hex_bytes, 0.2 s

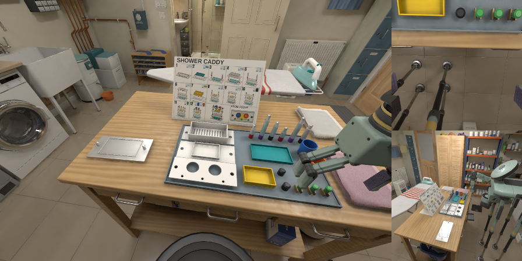R 278 286 155, 0 100 0, 99 0 -13, 120. Base. Head 8 42. Camera 493, 0 68 74, 100 0 0

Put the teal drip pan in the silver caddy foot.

8807FD84F803803715001800800800800800
